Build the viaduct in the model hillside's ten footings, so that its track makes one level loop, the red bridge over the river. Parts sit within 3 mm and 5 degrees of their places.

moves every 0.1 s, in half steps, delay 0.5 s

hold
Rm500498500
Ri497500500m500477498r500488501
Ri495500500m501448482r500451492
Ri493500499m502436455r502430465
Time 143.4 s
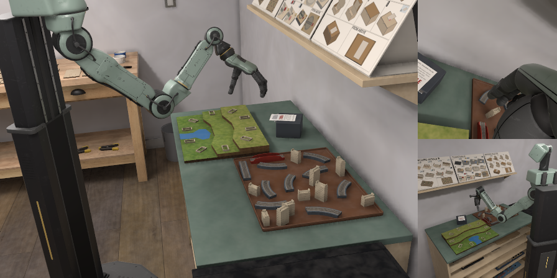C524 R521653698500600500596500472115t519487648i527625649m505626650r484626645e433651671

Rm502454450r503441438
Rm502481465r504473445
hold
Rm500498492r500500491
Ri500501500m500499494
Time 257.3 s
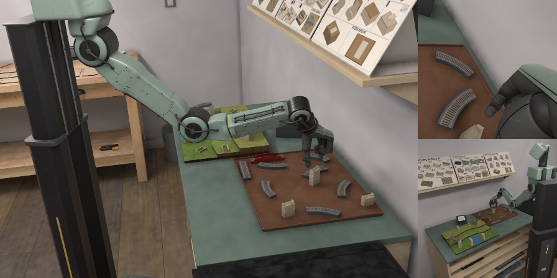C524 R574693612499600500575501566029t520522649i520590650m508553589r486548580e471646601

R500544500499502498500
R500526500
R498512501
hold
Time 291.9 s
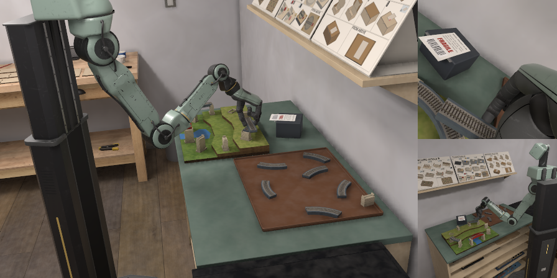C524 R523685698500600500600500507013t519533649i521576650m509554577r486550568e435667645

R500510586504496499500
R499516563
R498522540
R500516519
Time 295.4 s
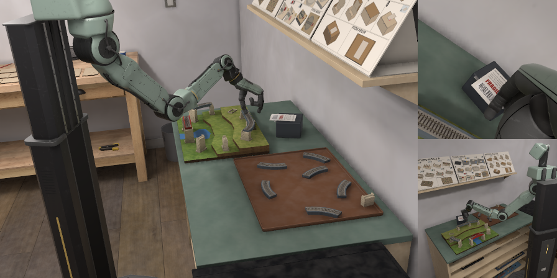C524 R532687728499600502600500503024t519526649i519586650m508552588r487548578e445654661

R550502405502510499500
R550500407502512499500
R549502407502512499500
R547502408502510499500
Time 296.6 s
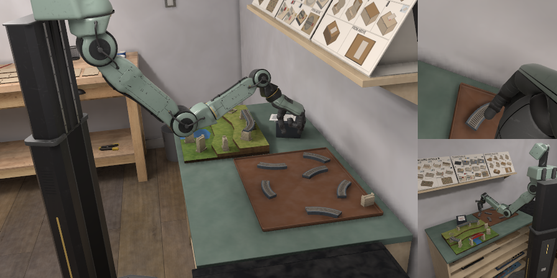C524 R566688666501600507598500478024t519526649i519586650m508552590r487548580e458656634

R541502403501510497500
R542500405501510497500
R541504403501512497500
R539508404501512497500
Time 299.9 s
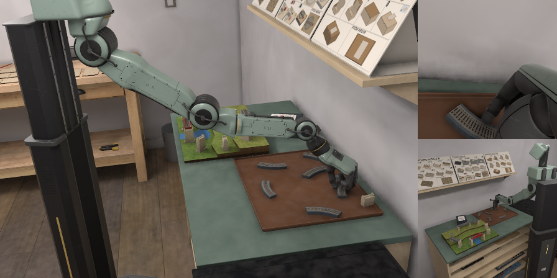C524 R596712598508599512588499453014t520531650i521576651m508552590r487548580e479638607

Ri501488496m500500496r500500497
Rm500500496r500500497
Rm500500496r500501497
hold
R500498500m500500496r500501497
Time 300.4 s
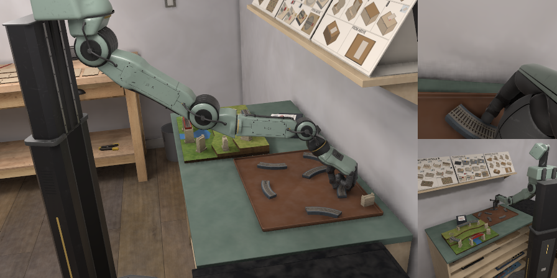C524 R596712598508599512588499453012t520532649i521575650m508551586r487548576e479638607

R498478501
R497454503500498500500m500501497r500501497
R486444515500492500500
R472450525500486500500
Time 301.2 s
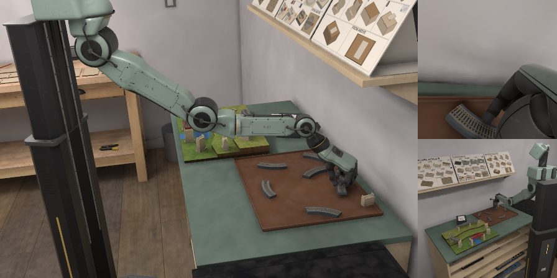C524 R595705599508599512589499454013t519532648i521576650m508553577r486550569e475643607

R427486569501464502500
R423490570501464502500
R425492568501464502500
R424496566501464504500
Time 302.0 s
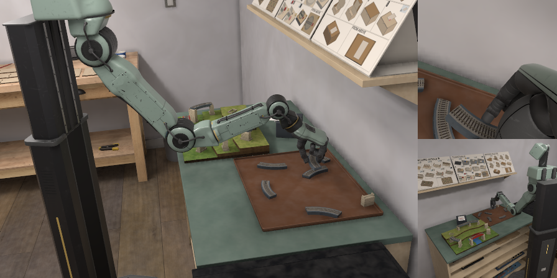C524 R569693622503599513600497493013t519532648i521576650m508554576r486552567e453663613

R422494564501464504500
R421494562501464502500
R419494563501462502500
R419494561501462502500
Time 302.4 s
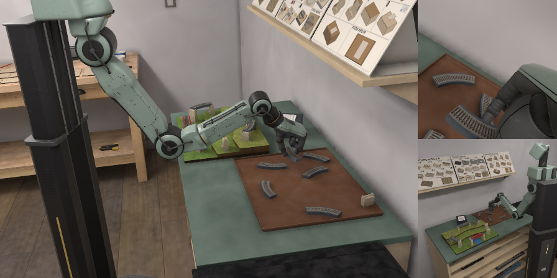C524 R552692636500599513598498520013t519532648i521576650m508554576r486552567e442669615

R420494561501464502500
R420494561501464504500
R420494561501464504500
R420494559501464502500
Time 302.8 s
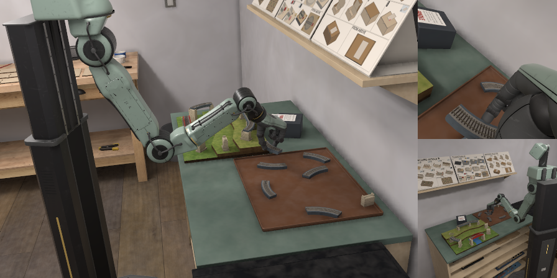C524 R534691650496599512589498546013t519532648i521576650m508554576r486552567e434673617

R417496557501464502500
R419496557501464502500
R421496554501464502500
R426498551501466504500t503513497i502486496
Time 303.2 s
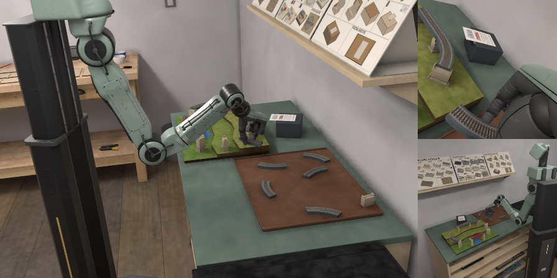C524 R516689663492599510573499569013t519532648i521576650m508554576r486552567e427675619

R433504546501470504500
R448514535503478501500
R464522524503484501500
R481516512501490502500
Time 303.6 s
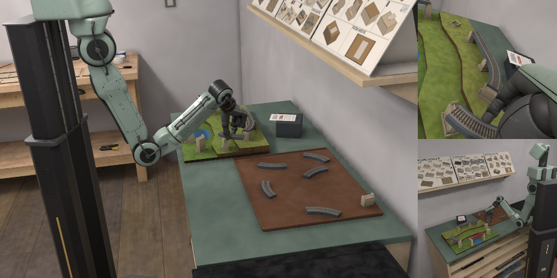C524 R497688676490599507552499585013t519532648i521576650m508554576r486552567e421677621

R493506504
hold
hold
R500508500504498499500
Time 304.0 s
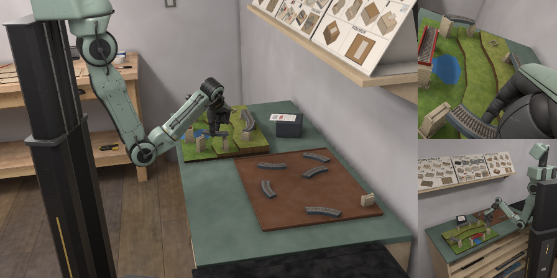C524 R484690684489599505534499594013t520532648i521576650m508554576r486552567e417677622

R500516500508498498500
R500518500506498498500t500513497
R500514500
R500508500
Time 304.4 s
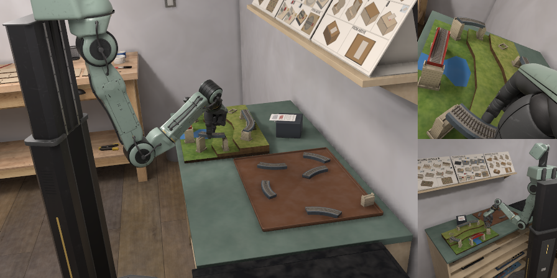C524 R482691685488599505531499595013t520532648i521576650m508554576r486552567e416678622

hold
hold
Rt501507499i501493498
R500504500t500499500i500499500
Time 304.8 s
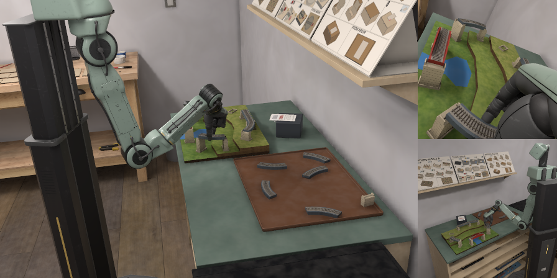C524 R482694686489599508529495595013t520532648i521576650m508554576r486552567e414678620

Ri500501500
hold
R500500500t500499500i500501500
R500496500i500501500
R500492500t500495500i499505500m500500501r500500501
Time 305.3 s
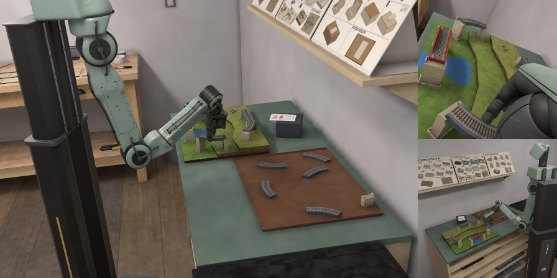C524 R482695686489599508530495595014t520532649i521576650m508554576r486552567e414678620

R502488499t500494500i499509499m500500502r500498505
R505470494500502500500i499507499m500499508r500499506
R510456484500508500500t500499500m500500507r500499506
R529466458499520498500t500501500i500501500m500500507r500499506
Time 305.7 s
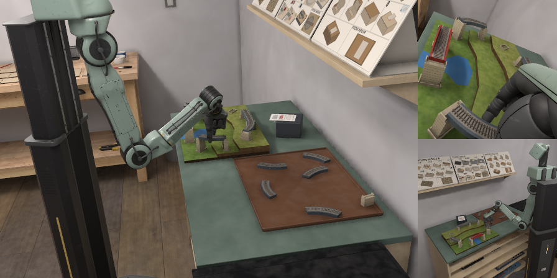C524 R482695686489599508529496595017t520530649i521578651m508554576r486552567e414678620

R544486434497530497500t500502500m500500503r500498505
R550504419497534497500m500500503r500498504
R553516416497536497500m500500503r500499503
R553522416495536497500
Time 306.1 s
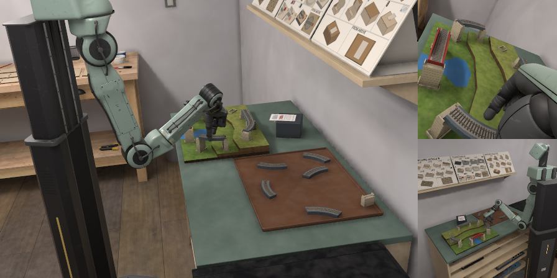C524 R483690685489599509531495595026t520524649i520586650m508553581r486551572e416678621

R553524416495536497500m499500502
R553526414495536497500m499500502
R550526413493536498500
R550526413492536496500m500500501
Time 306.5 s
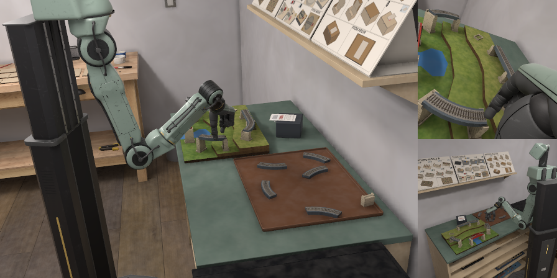C524 R493688670493599510552495585024t520526649i520587650m508553586r487548578e415678617

R550526413494538495500
R550526411495538497500
R549526409493536498500
R549526409493536498500
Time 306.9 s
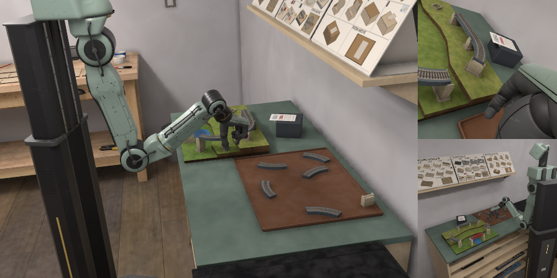C524 R505693651496600508573497568024t520526649i520587650m508553589r487548580e413678614

R548526412493536498500
R543524417493534498500
R537522425494532500500
R528520441496524499500
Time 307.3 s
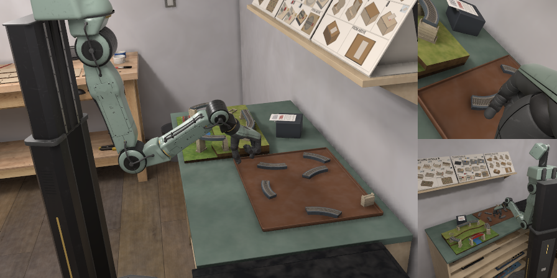C524 R516699631500600506589498545024t520526649i520587650m508553589r487548580e414678612

R520518458496516499500
R510512480496510499500
hold
hold
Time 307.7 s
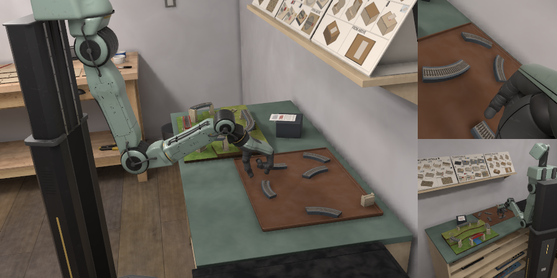C524 R526704612501600502598499520024t520526649i520587650m508553589r487548580e418678610

hold
R499512498500498500500
R501524497
R500526500
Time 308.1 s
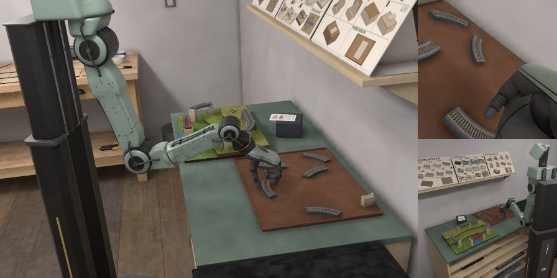C524 R530707604501600500600499509024t520526649i520587650m508553589r487548580e419677609

R500520500
hold
hold
R500504500
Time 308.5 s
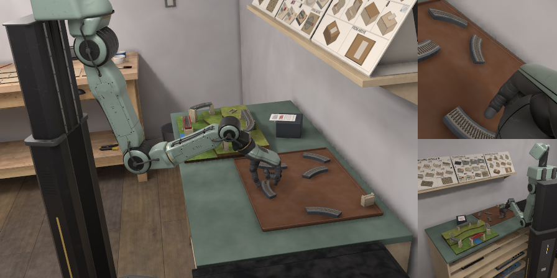C524 R530709604501600500600499510024t520526649i520587650m508553589r487548580e419677609

hold
Rt500501500i500499500
Rt500505500i500496500
hold
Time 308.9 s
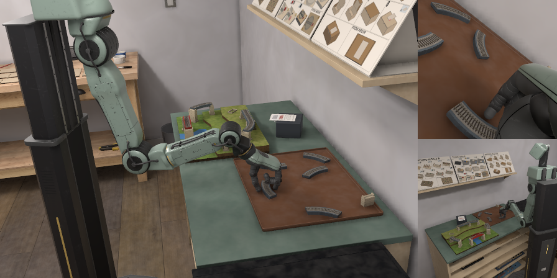C524 R530712604501600500600499510024t520526649i520587650m508553589r487548580e418677609

R500504500501500497500i500496500
Rt500505500i500496500
Rt500505500i500496500
Rt500506500i500496500
Rt500507499i500495500
Rt500507499i500495500
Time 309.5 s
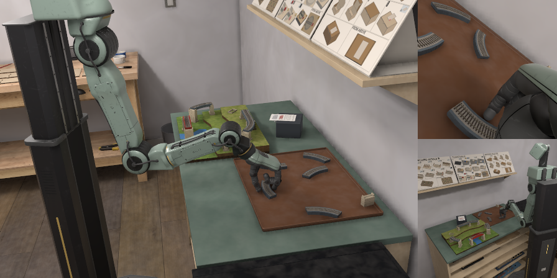C524 R530712604501600500600499510021t520528649i520583650m508553589r487548580e418678609

Rt500507499i501495500
Rt500505499i500497499
Rt501510498i501493498m500500497r500500497
Rt501515496i502489496m500500496r500500496
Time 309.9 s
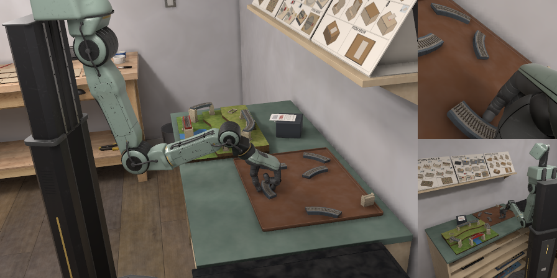C524 R530712604501600500600499510016t519530649i520579650m508553589r487548580e418678609

Ri502489497
Ri501488497m500500496r500500496
Rt501514497i501488497m500500496
Rm500500496r500500497
R500500500m500500496r500501497
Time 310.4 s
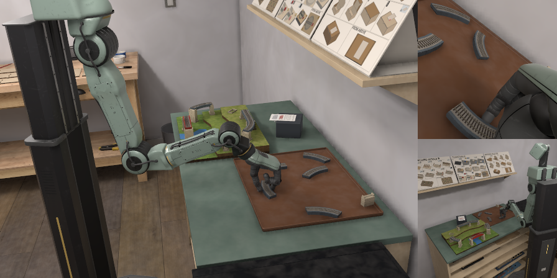C524 R530712604501600500600499510014t519532649i521576650m508553588r487548578e418678609

R500480500
R499452503m500500497r500501497
R485430513500498500500t502514497m500500497r500501497
R471422528500496500500
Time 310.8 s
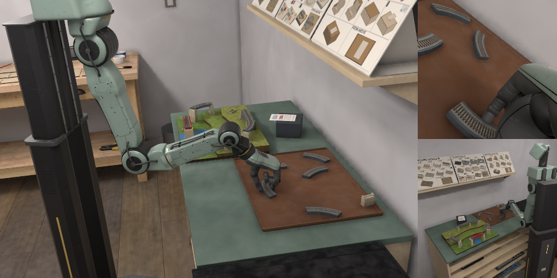C524 R530712604501600500600499510013t519533649i521576650m508553583r487549574e418678609

R454432546500494500500m500501498r500501498
R439450559501492502500
R433468567501492502500
R431480574501490502500
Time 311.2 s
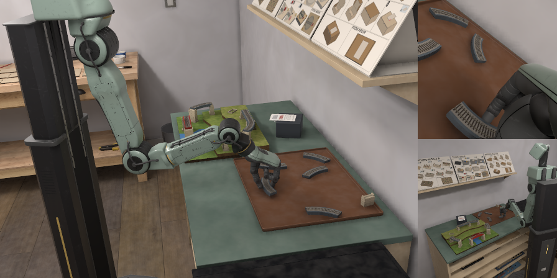C524 R529705605502600500599498510013t519533649i521577650m508553579r487550570e419677609

R432490576501490502500
R432494578501490502500
R433496582503490501500
R435496581503490501500
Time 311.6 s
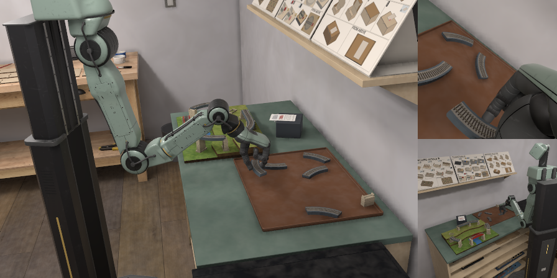C524 R518691616502600500599498515013t519533649i521577650m508554576r486551568e412679612

R438496582501490502500
R440496584501490502500
R443496585503488501500
R443496587503488501500
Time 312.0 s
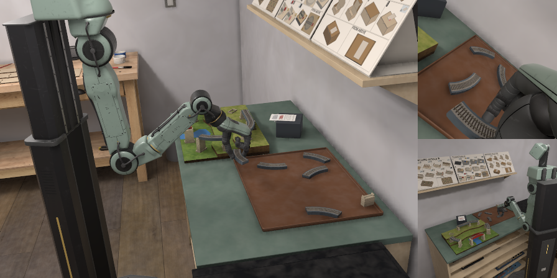C524 R503689633502600500598498522013t519533649i521577650m508554576r486551568e401680613

R444496589503490501500
R446496590503490501500
R448496590503490501500
R451496591501490502500
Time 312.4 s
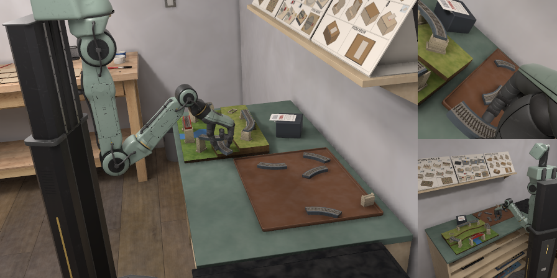C524 R489688651502600500596498529013t519533649i521577650m508554576r486551568e394680612

R453498592501490502500
R455500592503490501500
R457502585503492501500
R462506573503492501500
